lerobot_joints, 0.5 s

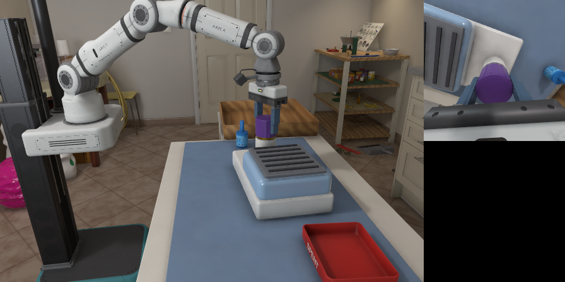R joints 33 55 54 0 71 -57, 659 -385 145, 0 0 -100, -41 91 0, 57. Torso joints 483. Base. Camera 417 -1227 444, 9 93 -37, 99 -12 -4
{"j1.pos": 32.8, "j2.pos": 54.8, "j3.pos": 54.1, "j4.pos": 0.0, "j5.pos": 71.1, "j6.pos": -57.0, "grip.pos": 52, "t1.pos": 483.4, "forward.pos": 0.0, "left.pos": 0.0, "turn_left.pos": 0.0}

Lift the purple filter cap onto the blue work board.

{"j1.pos": 32.9, "j2.pos": 54.6, "j3.pos": 53.0, "j4.pos": 0.1, "j5.pos": 72.4, "j6.pos": -61.9, "grip.pos": 40, "t1.pos": 483.7, "forward.pos": 0.0, "left.pos": 0.0, "turn_left.pos": 0.0}
